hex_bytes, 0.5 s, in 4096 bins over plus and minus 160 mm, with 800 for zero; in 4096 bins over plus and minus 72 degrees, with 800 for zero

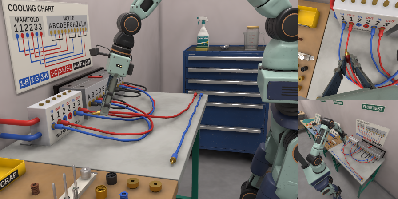R -153 285 906, -32 95 -7, -20 0 98, 16. Base. Camera 398, -1 28 96, 100 3 0

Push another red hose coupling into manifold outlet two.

AC7BAAA077167F9A69FFF800800800
